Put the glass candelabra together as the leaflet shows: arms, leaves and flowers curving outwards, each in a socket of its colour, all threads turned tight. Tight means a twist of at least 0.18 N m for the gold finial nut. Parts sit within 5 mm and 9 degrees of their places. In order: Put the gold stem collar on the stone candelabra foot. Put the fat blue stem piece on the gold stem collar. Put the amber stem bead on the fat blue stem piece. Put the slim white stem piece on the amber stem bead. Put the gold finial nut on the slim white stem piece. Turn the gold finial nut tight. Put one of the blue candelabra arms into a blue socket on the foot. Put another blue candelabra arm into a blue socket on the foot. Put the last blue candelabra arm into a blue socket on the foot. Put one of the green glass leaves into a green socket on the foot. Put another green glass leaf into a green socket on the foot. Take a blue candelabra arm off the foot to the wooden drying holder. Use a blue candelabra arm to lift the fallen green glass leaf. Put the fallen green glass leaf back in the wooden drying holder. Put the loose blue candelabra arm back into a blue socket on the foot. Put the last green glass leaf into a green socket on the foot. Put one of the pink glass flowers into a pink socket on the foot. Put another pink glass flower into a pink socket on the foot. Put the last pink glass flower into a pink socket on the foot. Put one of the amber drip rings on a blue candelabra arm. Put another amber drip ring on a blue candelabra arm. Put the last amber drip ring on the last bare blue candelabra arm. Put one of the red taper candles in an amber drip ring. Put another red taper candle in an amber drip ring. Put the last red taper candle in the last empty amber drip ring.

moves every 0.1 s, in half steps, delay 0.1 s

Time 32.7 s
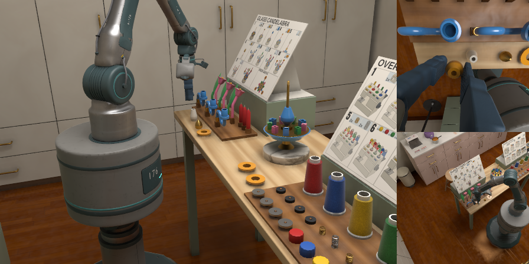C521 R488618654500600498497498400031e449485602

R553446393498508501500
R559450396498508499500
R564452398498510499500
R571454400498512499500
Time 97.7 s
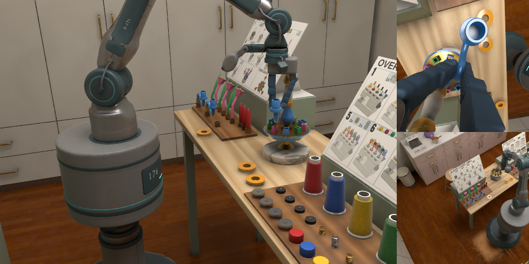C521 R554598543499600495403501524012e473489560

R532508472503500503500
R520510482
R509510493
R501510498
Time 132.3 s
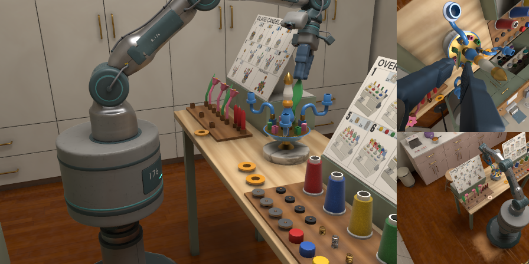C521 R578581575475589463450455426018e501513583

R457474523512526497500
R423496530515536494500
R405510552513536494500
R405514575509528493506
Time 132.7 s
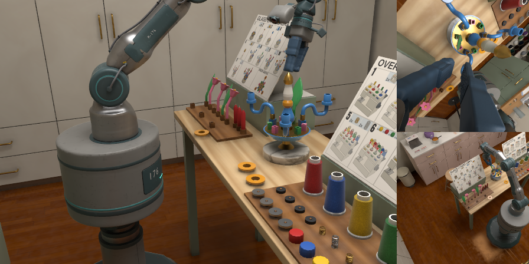C521 R566578583472593476434463435018e492503581

R413520596501520498500
R419520602498516499500
R426522604496514501500
R430522605497514503500
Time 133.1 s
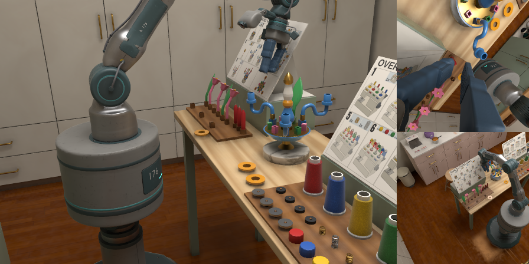C521 R550583603471593479425464444022e482496588

R435526608497516503500
R438530611497518503500
R440534611497522505500
R446538609498524507500
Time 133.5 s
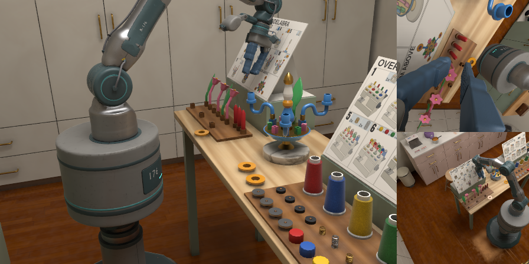C521 R538589625466592480419461456024e480498597

R456538600498526509500
R465534587498526509500
R475524565500522506500
R484516544502516506500
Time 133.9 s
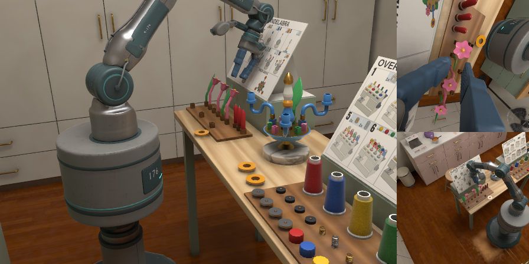C521 R530596643458590484415456471024e482503606

R492508521
R496502507
hold
R498496499500500500500
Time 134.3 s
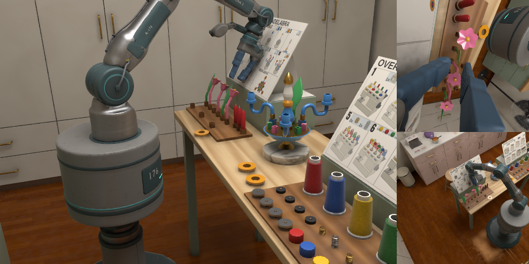C521 R530597646456589487415454473024e483504607

hold
hold
R493510498500500500494
R486526496
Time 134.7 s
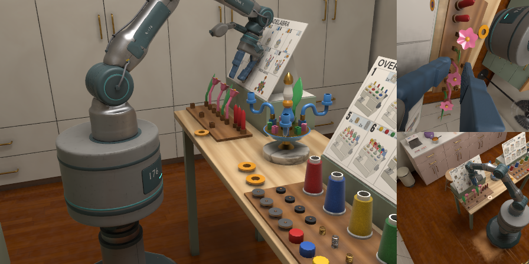C521 R529598646456589486415454474024e483505607

R479542493
R477548492
R479542492
R484532494
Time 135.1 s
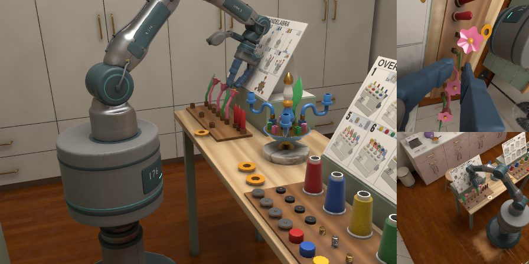C521 R526607645456589486415454474018e483505608

R486522496
R489516497
R493508496
R495500497499500498482
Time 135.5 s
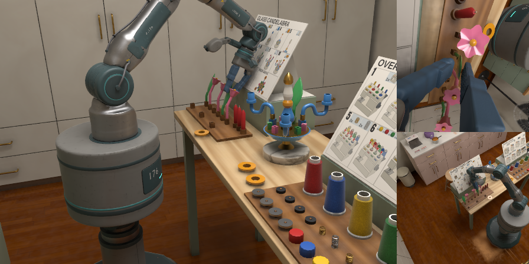C521 R524611644456589486415454474018e484505608

R498498499
hold
hold
R498496499
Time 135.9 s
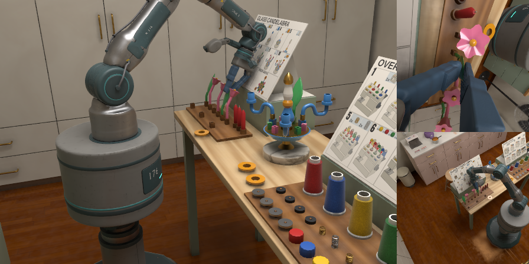C521 R524611644457589486415455474005e483505608

R498486499
R498474499
R498458499
R499444498
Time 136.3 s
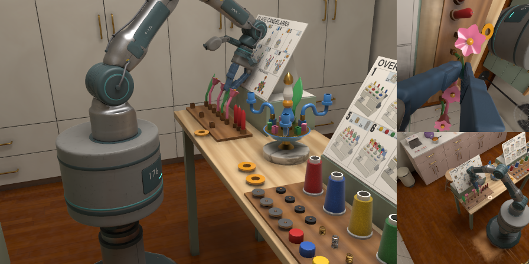C521 R524607644457589486415455474005e482504607

R500422492500502500500
R498406478501506502500
R500402450501514504500
R503412422500522506500
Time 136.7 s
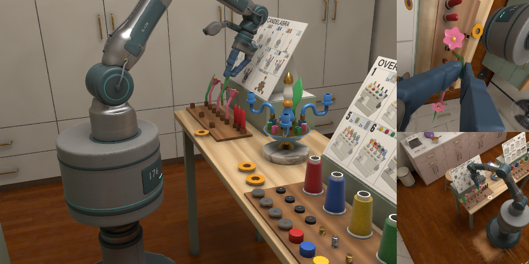C521 R524590640456589489414454477005e477497601

R507432400498530507500
R507450388498532507500
R512464382498532507500
R515472379498532507500
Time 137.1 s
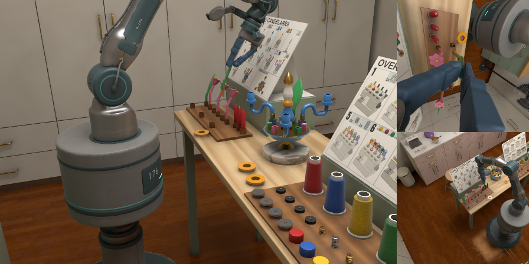C521 R526579618450587499413450496005e474492587

R520478380497530505500
R524480381499530502500
R528480382498528501500
R532480380496526501500
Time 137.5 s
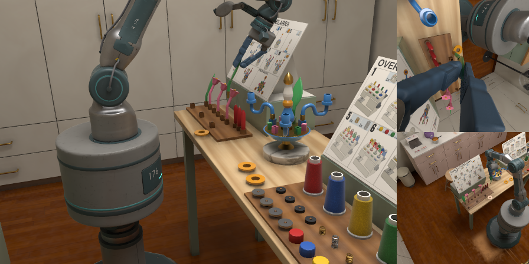C521 R531575594449585510416448515005e475490576

R539478383496524499500
R546476385496524499500
R551476388497526497500
R555478388497526497500
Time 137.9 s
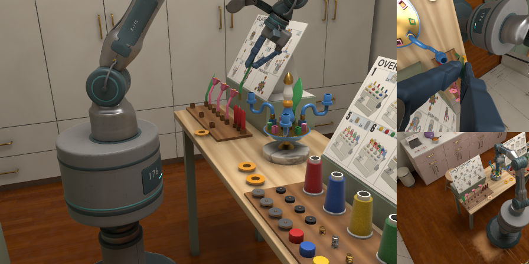C521 R540571570451586517420448531005e480493565

R561476393496526495500
R568478397496530495500
R579484406498538492500
R588492416500546492500
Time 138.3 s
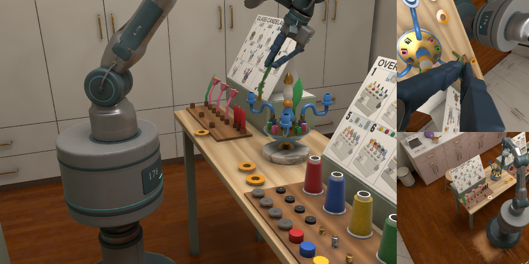C521 R554566549459587526428451549005e489501554

R590510437502554491500
R586530459504560491500
R567554481500556494500
R546568493498544499500
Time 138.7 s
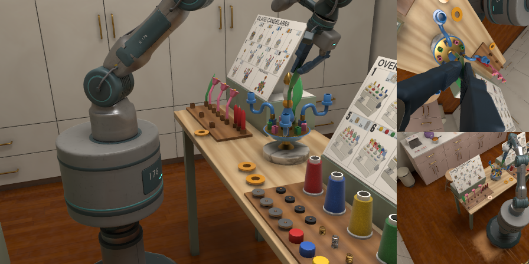C521 R570570539474588539446453570005e496509546

R523562502496528501500
R509544502496516501500
R501522502496508501500
hold
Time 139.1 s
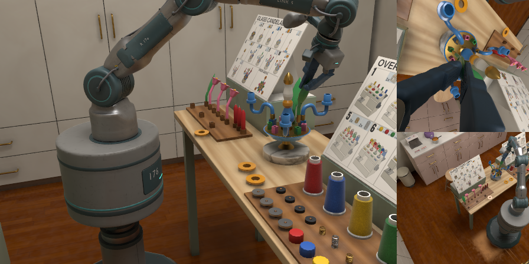C521 R574582539480589541461454580005e498512543

hold
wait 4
R497496503
hold
hold
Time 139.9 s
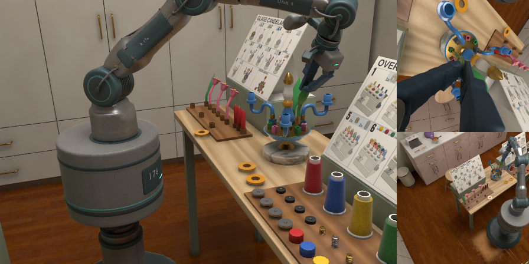C521 R574582539480589541461455580005e498512544

R498498501
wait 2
R498506501
R499514502
R499516502
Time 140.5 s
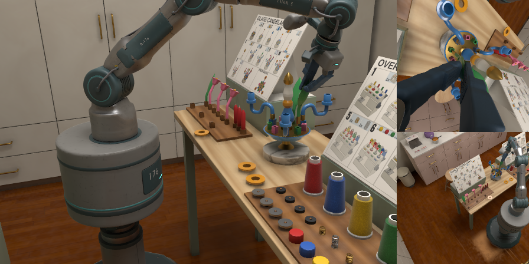C521 R574583539480589541461455580005e498512544

R496514501
R496516501
R498520501
R498522501
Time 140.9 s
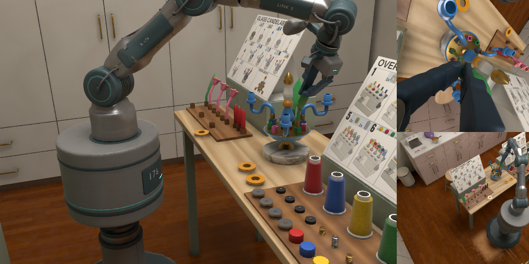C521 R574587539480589541461455580005e498513544

R498520501
R498510501500500500500
hold
hold
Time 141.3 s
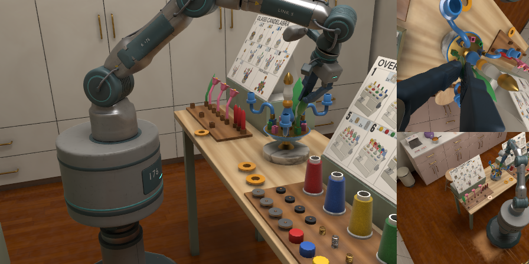C521 R574590539480589541461454580005e499514543

R498498501500500500512
hold
hold
hold
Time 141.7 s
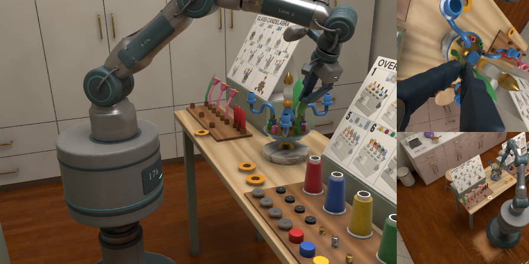C521 R574590539480589541461454580018e499514543

hold
R496496501
R496492501
R498484501
R502466491
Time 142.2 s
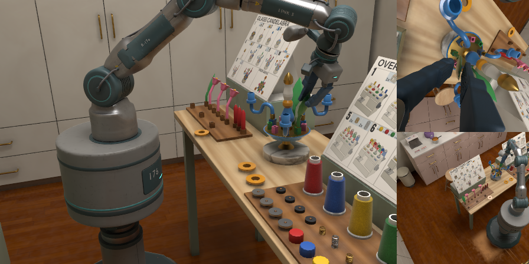C521 R574590539480589541461454580018e499514543

R508446479
R510436478
R508440491500496500500
R501446525500490500500
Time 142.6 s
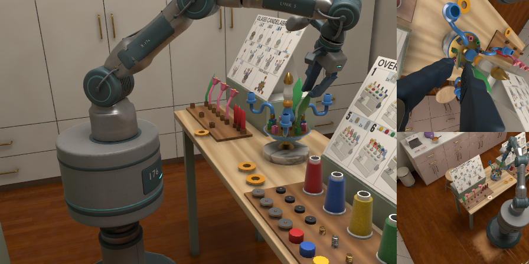C521 R576581536480589541461455580018e500515542

R496448566500480500500
R487452599500474500500
R481462616501470502500
R474470620501470502500
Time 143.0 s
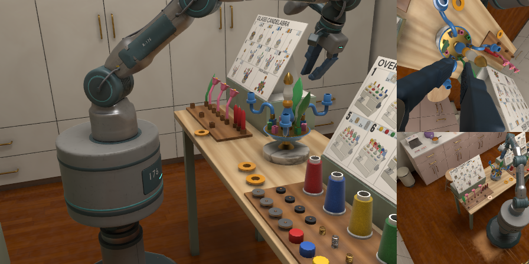C521 R576571547475589538452455575018e500513548

R470478621502470501500
R466484620502470499500
R461494619502470499500
R457502618500472500500
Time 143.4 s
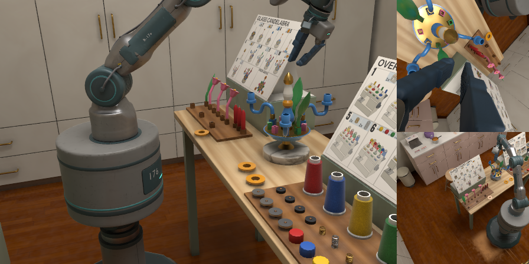C521 R570567571467589532437454563018e497507561

R452510616501472502500
R449516612500472500500
R446522609502472499500
R441526606502474499506
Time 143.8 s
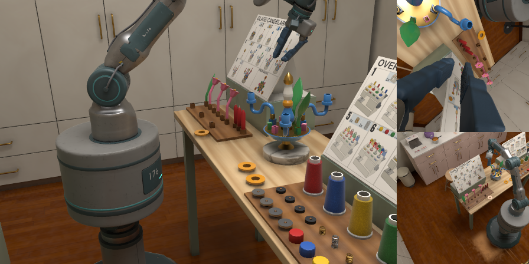C521 R561569598461589523425454547018e491502576

R441530604502474499500
R440532603500474500500
R440532603500474500500
R438532603500474500500
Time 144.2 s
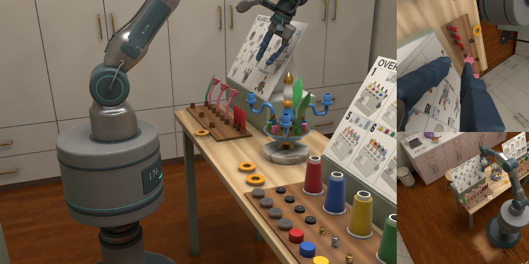C521 R549576620457589515417455533024e486500587

R438532603501474498500
R438530603501474498500
R438526603501472498500
R441524604499472498500
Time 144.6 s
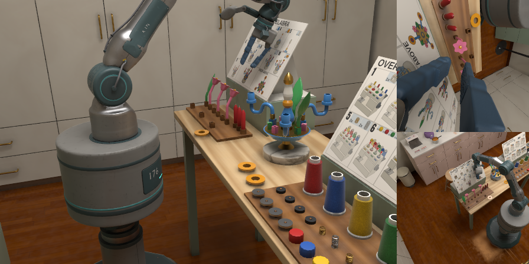C521 R538582639456590508412456519024e483500596

R444522608499472498500
R444520610501472498500
R444520610501472498500
R448518609502472499500
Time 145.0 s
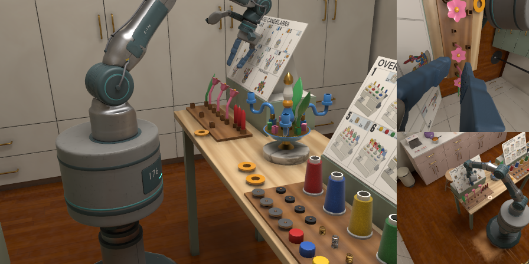C521 R527588661457590498410457501024e480503609

R452520609502472501500
R459522605502474501500
R466524593503476503500
R475522572501482504500
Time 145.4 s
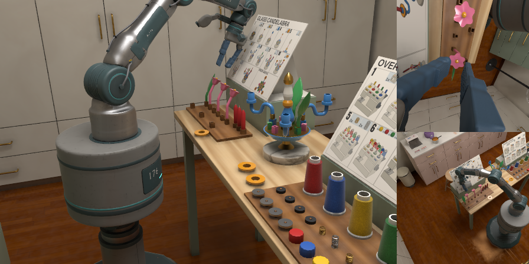C521 R517593686458590489412457481024e479516628

R485518550501488504500
R491512527
R495504510502498501500
hold
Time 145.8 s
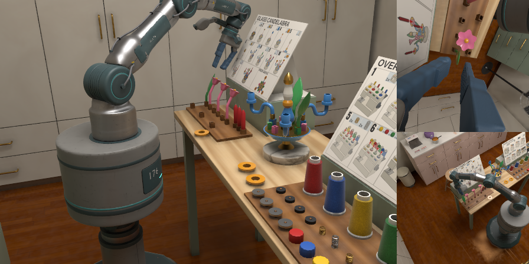C521 R514597695457589486415455474024e480523634

hold
hold
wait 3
R497496497
hold
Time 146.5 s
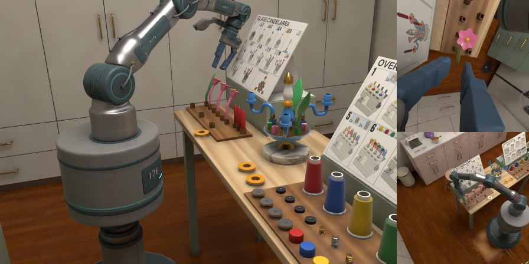C521 R514597695457589486415455473024e480523633

hold
hold
R494510500500500500494
R489526499
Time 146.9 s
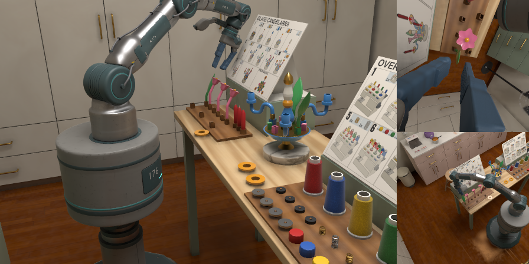C521 R514597695457589487415455473024e480523633

R480542495
R475548493
R477544492
R481534493
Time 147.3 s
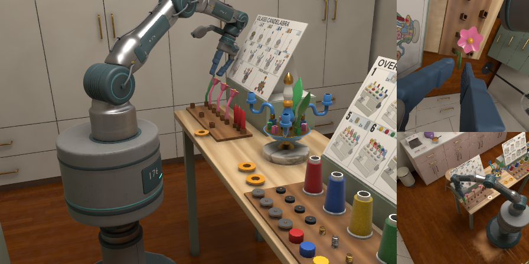C521 R510607695457589486415455473018e479522634

R486524494
R486518496
R491510496
R496502499500500500482
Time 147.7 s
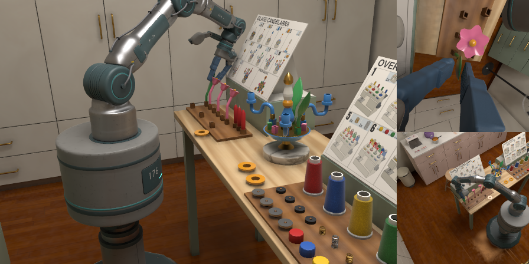C521 R508611694457589486415455474018e478522634

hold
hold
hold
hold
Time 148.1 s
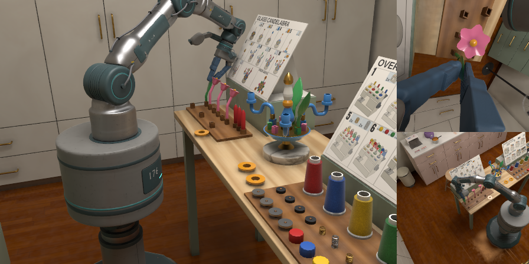C521 R508611694457589486415454474005e479522634

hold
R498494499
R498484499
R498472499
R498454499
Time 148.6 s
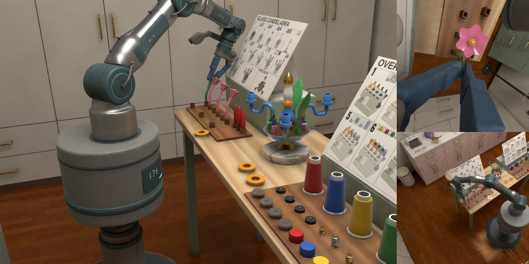C521 R508609694457589486415454474005e478521634

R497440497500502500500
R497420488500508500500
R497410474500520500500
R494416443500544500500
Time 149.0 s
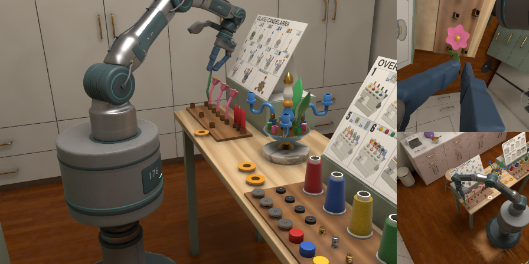C521 R508595692456589489413455479000e476514629

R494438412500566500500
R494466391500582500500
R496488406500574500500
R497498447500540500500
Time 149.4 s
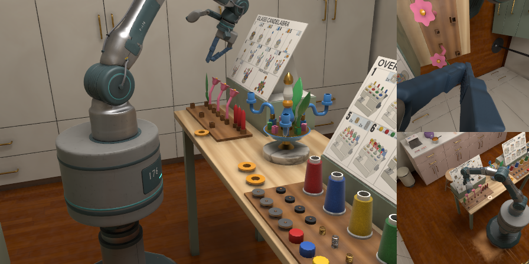C521 R508587673456589512414455523000e469495607

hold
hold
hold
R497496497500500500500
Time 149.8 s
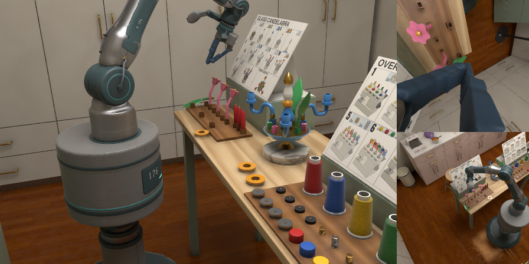C521 R508587672457589514415455527000e468494606

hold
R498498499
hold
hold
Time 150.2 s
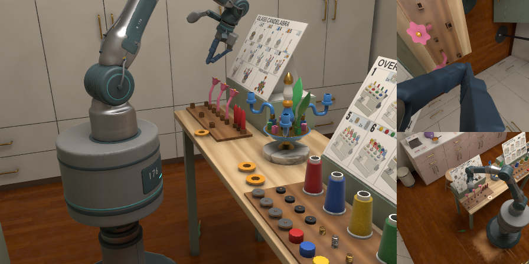C521 R508587671457589514415454528000e468494605

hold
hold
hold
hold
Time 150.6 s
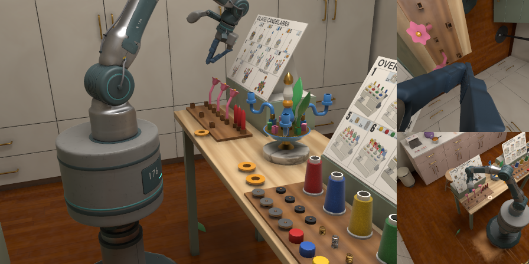C521 R508587671457589514415454528000e468494606

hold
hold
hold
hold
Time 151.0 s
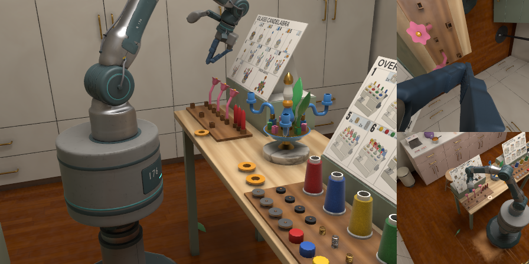C521 R508587671457589514415454528000e468494606

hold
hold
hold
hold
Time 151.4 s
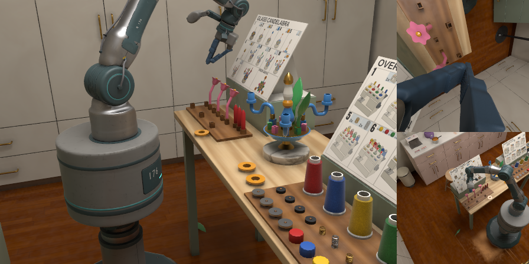C521 R508587671457589514415454528000e468494606

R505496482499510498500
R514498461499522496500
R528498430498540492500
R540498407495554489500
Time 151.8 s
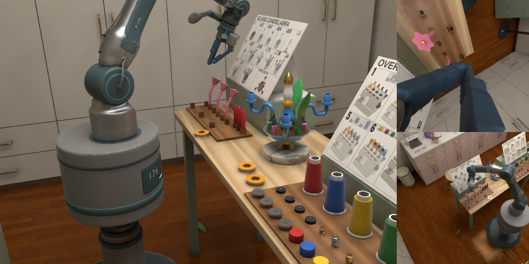C521 R511587664461590519419457540000e466491600

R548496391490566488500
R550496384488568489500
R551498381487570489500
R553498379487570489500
